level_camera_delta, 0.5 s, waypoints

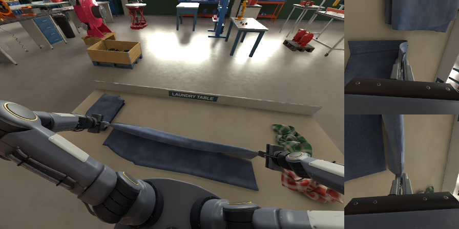R 487 614 253, 10 84 53, 16 -54 82, 4. L -444 633 463, 11 84 53, 17 -54 82, 6. Base. Head 11 49. Camera 1583, 0 75 66, 100 0 0

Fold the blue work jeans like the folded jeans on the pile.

R491526448515501497497 L494524474514499497499 B500500500
